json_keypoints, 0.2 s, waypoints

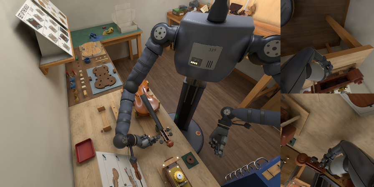R 425 -114 876, -76 64 -9, 7 -5 -100, 0, tips 15 43 123, 24 50 125, 6 52 126, -10 40 61, -21 39 56. L 361 218 877, 100 -4 0, 0 0 100, 0, tips 15 -42 124, 23 -50 126, 6 -50 125, -10 -42 60, -22 -40 55. Base. Camera 734 -11 1610, -59 -34 -73, -44 90 -6
{"right": {"points": [516.9, -190.3, 887.2, 424.5, -113.0, 886.4, 426.0, -114.1, 866.5], "thumb": [14.8, 42.6, 123.4], "index": [23.6, 50.3, 124.6], "middle": [6.0, 51.7, 125.5], "ring": [-9.6, 40.0, 61.4], "little": [-20.7, 39.3, 55.5]}, "left": {"points": [241.1, 223.0, 877.4, 361.0, 218.5, 886.9, 361.0, 218.5, 866.9], "thumb": [14.9, -41.8, 123.6], "index": [23.4, -50.4, 125.7], "middle": [6.1, -50.3, 124.9], "ring": [-9.8, -41.7, 60.1], "little": [-21.6, -40.4, 54.6]}, "base": [0.0, 0.0, 0.000]}

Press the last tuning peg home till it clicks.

{"right": {"points": [507.5, -182.4, 887.3, 414.8, -105.5, 887.1, 416.1, -106.6, 866.9], "thumb": [15.9, 51.0, 120.0], "index": [22.3, 46.8, 123.0], "middle": [5.6, 45.6, 122.6], "ring": [-9.7, 40.0, 59.7], "little": [-20.7, 39.2, 53.8]}, "left": {"points": [239.9, 224.0, 877.5, 359.8, 219.5, 887.2, 359.8, 219.4, 867.2], "thumb": [16.0, -44.4, 122.8], "index": [23.6, -49.1, 124.9], "middle": [5.8, -49.0, 124.1], "ring": [-10.0, -41.6, 59.3], "little": [-20.8, -40.4, 54.0]}, "base": [-0.2, 0.0, 0.001]}
